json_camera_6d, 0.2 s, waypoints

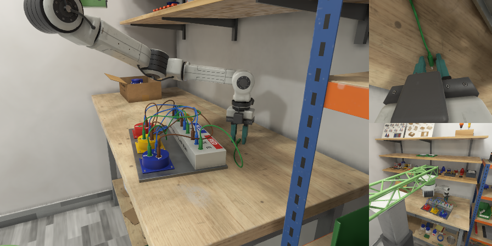R 207 63 942, 1 94 34, -91 -13 39, 29. Base. Camera 387, -1 -94 -33
{"arm": {"position": [0.207, 0.063, 0.942], "rotation": [-0.413, 0.309, -0.857, -0.911, -0.131, 0.392], "gripper": 0.029}, "base": [0.000, 0.000, 0.000]}

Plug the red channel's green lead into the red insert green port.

{"arm": {"position": [0.207, 0.064, 0.942], "rotation": [-0.412, 0.311, -0.856, -0.911, -0.130, 0.391], "gripper": 0.000}, "base": [0.000, 0.000, 0.000]}
